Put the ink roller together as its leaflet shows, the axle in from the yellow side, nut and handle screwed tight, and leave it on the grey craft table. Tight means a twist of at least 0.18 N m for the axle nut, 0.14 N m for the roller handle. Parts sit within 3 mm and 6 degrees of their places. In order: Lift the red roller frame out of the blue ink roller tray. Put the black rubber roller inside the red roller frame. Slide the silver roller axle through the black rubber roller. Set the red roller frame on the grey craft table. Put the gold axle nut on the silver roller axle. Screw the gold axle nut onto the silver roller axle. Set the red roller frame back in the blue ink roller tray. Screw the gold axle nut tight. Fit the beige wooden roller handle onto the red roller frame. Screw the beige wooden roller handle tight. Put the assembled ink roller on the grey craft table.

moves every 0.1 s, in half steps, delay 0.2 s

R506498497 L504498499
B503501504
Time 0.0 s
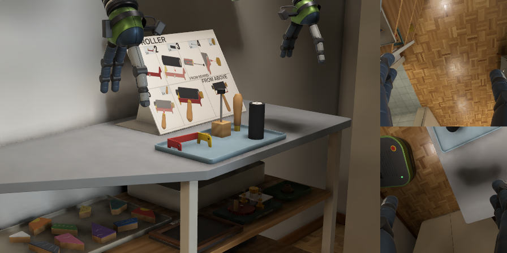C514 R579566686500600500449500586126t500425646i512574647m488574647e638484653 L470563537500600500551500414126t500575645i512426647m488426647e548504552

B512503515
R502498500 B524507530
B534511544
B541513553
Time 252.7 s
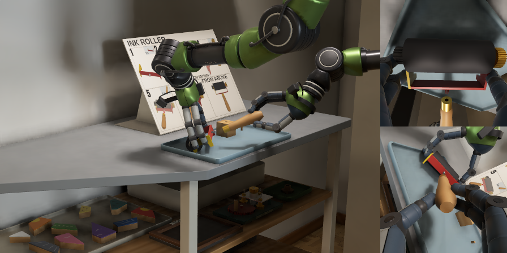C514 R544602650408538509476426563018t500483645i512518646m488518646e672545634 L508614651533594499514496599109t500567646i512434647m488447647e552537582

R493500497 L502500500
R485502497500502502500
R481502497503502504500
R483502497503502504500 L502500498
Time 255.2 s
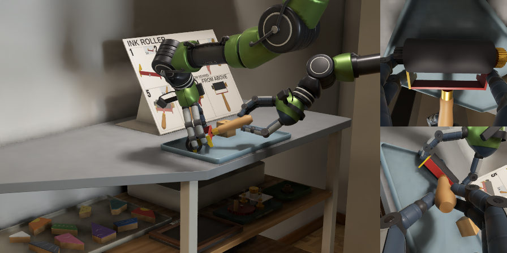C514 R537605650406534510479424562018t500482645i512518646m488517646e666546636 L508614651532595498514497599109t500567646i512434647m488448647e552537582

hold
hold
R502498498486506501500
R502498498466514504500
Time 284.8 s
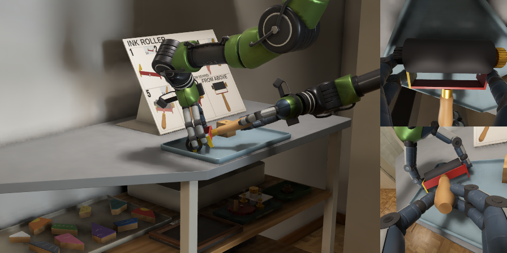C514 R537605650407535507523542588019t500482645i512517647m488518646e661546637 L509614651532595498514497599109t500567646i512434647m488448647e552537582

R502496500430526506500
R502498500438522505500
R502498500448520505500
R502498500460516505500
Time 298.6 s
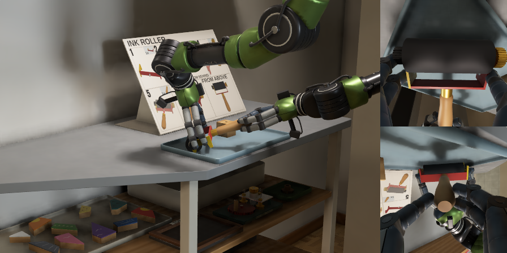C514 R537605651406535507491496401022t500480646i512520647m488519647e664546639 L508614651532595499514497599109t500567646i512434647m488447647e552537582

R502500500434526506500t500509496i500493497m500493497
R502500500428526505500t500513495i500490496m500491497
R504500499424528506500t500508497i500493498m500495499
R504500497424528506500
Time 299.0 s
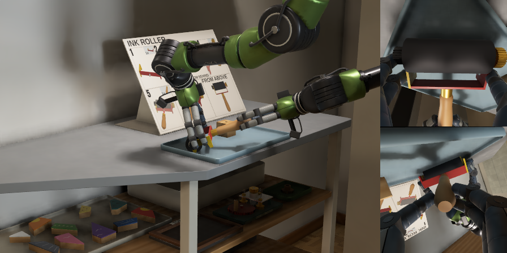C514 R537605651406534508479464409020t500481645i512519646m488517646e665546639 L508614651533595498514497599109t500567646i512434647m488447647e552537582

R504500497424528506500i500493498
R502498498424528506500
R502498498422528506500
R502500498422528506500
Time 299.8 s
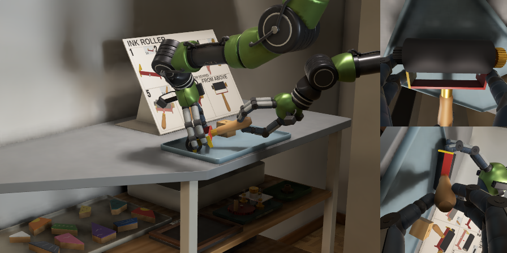C514 R537606651407535508464407487019t500482645i512519646m488517646e666546637 L508614651533595498515497599109t500567646i512434647m488447647e552537582

R502498498422526506500t500507498i500492498m500495499
R502498498424526508500t500508497i500491497m500494498
R504500497430524506500t500507498i500492498m500495499
R502498498438522505500
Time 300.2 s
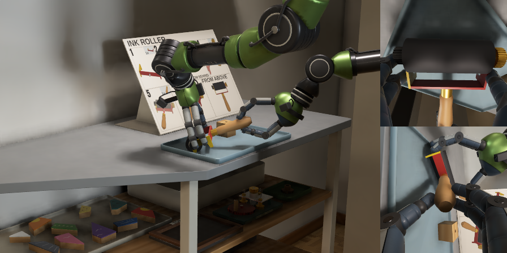C514 R537606650407535508470412537019t500481645i512519646m488517646e665546636 L508614651533595498514497599109t500567646i512434647m488447647e552537582

R502498498448518505500
R502498500458516504500
R502498500474510503500
Rt500509497i500492497m500495498
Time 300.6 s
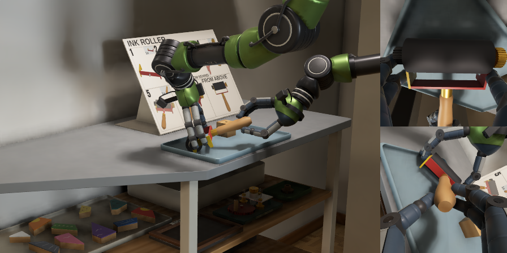C514 R537606650407535508480431570019t500481645i512519647m488517646e664546636 L508614651533595498514497599109t500567646i512434647m488447647e552537582

Rt500510496i500491497m500494497
Rt500511495i500490496m500493497
Rt500511496
Rt500513495i500488496m500492497
Rt500517493i500485495m500488496
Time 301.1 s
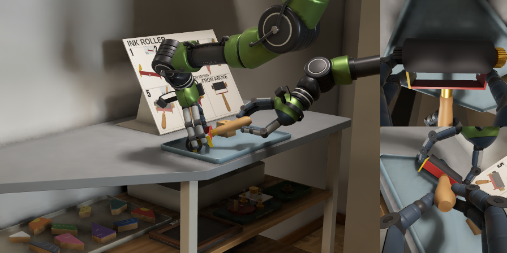C514 R537606650407535508483437576018t500482644i512518646m488516646e664546636 L509614651533595498514497599109t500567646i512434647m488447647e552537582

R504498497496500501500t500518492i500484494
R504498497486504501500
R502498498474508503500
R502498500478508502500t500518493
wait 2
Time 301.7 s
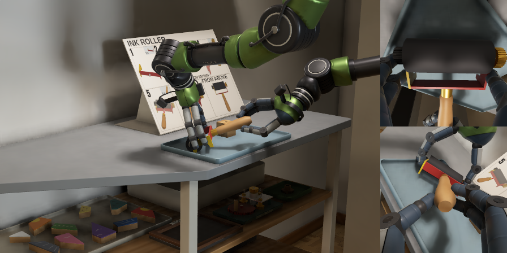C514 R537606650407535508487446583018t500482644i512518646m488516646e664546636 L509614651533595498514497599109t500567646i512434647m488447647e552537582

hold
R502498498488504500500
R502496498480508500500
R502496500480506500500
hold
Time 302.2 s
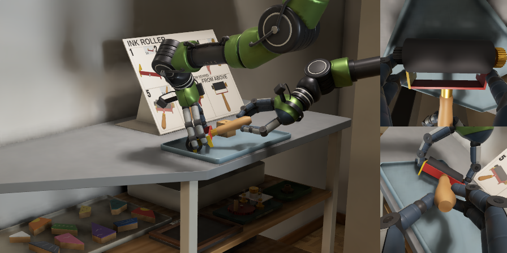C514 R537606650407535508488449585018t500482644i512518646m488516646e663546636 L509614651533595498514497599109t500567646i512434647m488447647e552537582

R504498499
hold
hold
Rt500514494i500487495m500490496
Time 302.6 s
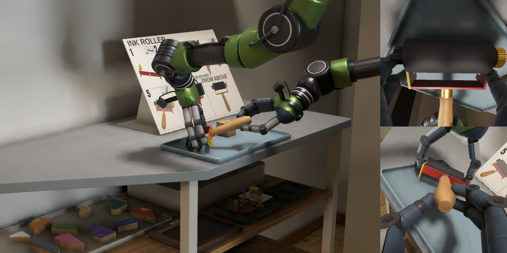C514 R537605650407536507489454588018t500482644i512518646m488516646e663546636 L509614651533595498514497599109t500567646i512434647m488447647e552537582

Rt500505499i500495499m500496499
Rt500499500i500501500m500501500
Rt500498500i500502500m500502500
Rt500497500i500503500m500503500
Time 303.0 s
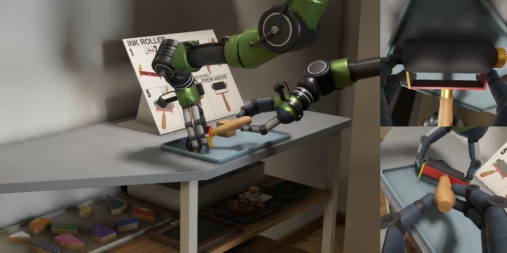C514 R537605650407536507489455589022t500480645i512520647m488517646e663546636 L509614651533595498514497599109t500567646i512434647m488447647e552537582

Rt500497500i500504500m500504500
Rt500491500i500509500m500511500
Ri500507500
hold
hold
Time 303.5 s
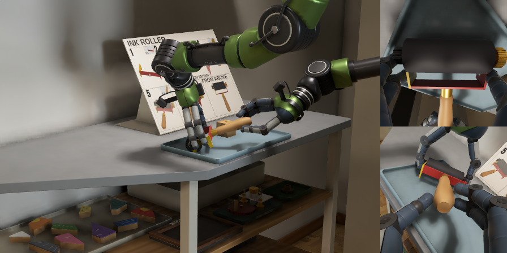C514 R537605650407536507489455589034t500474645i512526647m488524646e663546636 L508614651533595498514497599109t500567646i512434647m488447647e552537582

hold
hold
R504498499
R512494498t500500501
R522490498
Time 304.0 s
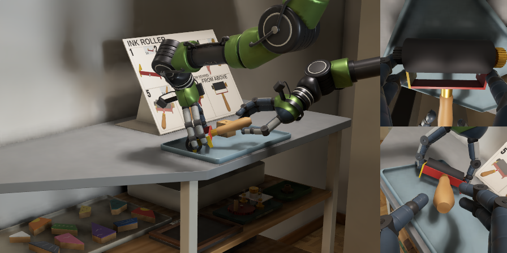C514 R537605650407536507489455589042t500470645i512529647m488529646e663546636 L508614651533595499514497599109t500567646i512434647m488447647e552537582

R536486496
R546482496
R552480495
R554478494
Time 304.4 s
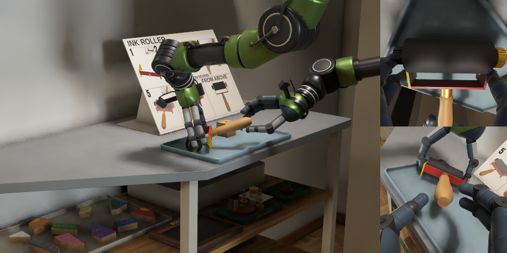C514 R542603650407536507489455589042t500470646i512529647m488529646e669546634 L508614651533595498514497599109t500567646i512434647m488447647e552537582

R548474495
R540470497
R530470497
R522474496
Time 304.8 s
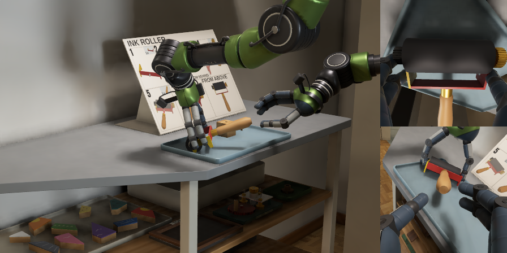C514 R550599649407536507489455589042t500470646i512529647m488529646e677544630 L509614651533595499514497599109t500567646i512434647m488447647e552537582

R512482498
R506490499
hold
hold
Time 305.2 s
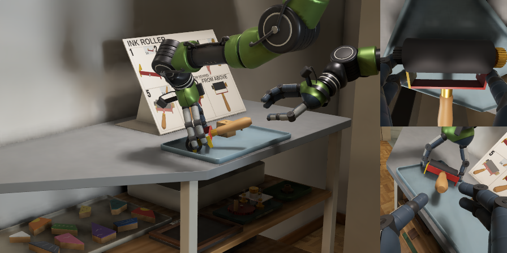C514 R553595649407536507489455589042t500470646i512529647m488529646e680543629 L508614651533595499514497599109t500567646i512434647m488447647e552537582

L502492500
L502486498
L500478498500500500500
L495474497498500500500
L487472494
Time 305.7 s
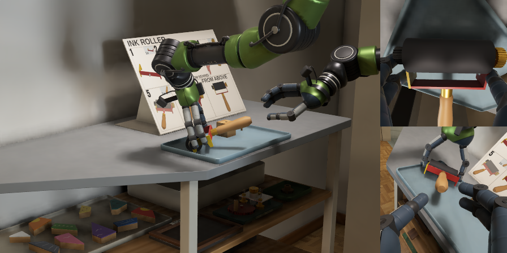C514 R553595649407536507489455589042t500470646i512529647m488529646e680543629 L509613651533595499514497599109t500567646i512434647m488447647e552538581

L478474490
L463480484
L451486478500498500500
L438492473500498502500
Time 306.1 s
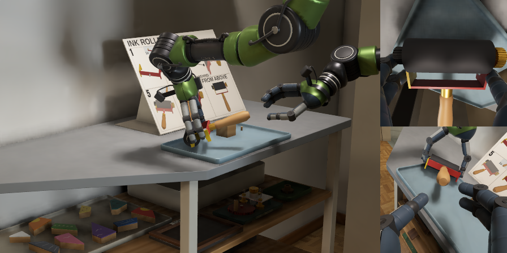C514 R553595649407536507489455589042t500470646i512529647m488529646e680543629 L505609650532595498514498599109t500567646i512434647m488447647e551537582

L429494468501498506500
L420496464501498514500
L416498460502498522500
L414500461503498526500
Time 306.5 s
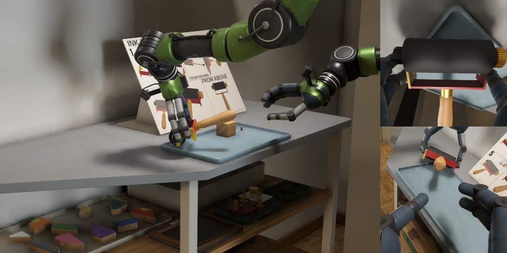C514 R553595649407536507489455589042t500470646i512529647m488529646e680543629 L494608645531595498513498599109t500567646i512434647m488447647e544534582

L416500460503498526500
L416500462501498526500
L418502462501498526500
L425504465500498524500
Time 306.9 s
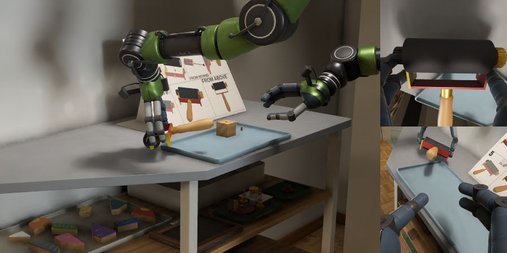C514 R553595649407536507489455589042t500470646i512529647m488529646e680543629 L478609639516599500512498599109t500567646i512434647m488447647e540532580

L433506467502498522500
L445508475501498518500
L456510480501498514500
L467512486
